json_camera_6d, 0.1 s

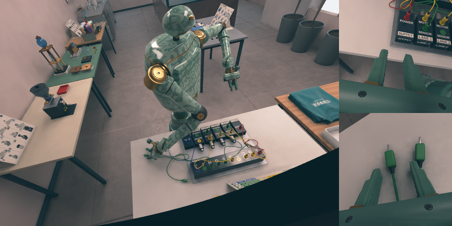R -143 297 1085, -56 47 68, 17 -74 65, 46. L 489 -182 1143, 20 98 -5, -98 20 -2, 26. Base. Camera 985, -13 -67 -73
{"right": {"position": [-0.143, 0.297, 1.085], "rotation": [-0.811, -0.477, -0.338, 0.166, -0.742, 0.649], "gripper": 0.046}, "left": {"position": [0.489, -0.182, 1.143], "rotation": [0.005, -0.053, -0.999, -0.980, 0.200, -0.016], "gripper": 0.026}, "base": [0.000, 0.000, 0.000]}

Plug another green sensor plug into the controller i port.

{"right": {"position": [-0.145, 0.288, 1.076], "rotation": [-0.812, -0.477, -0.338, 0.165, -0.742, 0.650], "gripper": 0.046}, "left": {"position": [0.489, -0.182, 1.143], "rotation": [0.005, -0.053, -0.999, -0.980, 0.200, -0.016], "gripper": 0.026}, "base": [0.000, 0.000, 0.000]}
